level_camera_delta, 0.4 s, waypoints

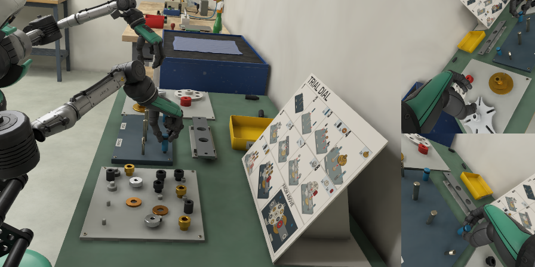R -58 449 990, 3 100 4, 85 -5 52, 9, tips 15 35 124, 24 60 125, 6 59 125, -10 43 56, -22 42 51. L -155 368 1438, 0 100 0, -93 0 37, 35, tips 15 -21 124, 23 -72 125, 6 -72 125, -10 -40 66, -22 -39 60. Base. Camera 505, 3 40 92, 100 -9 0

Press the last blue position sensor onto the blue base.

R500507499500500500499t499499500i500500500m500500500r500500500l500500500 L500500500500500500501t500500500i500500500m500500500r500500501l500500500 B500500500
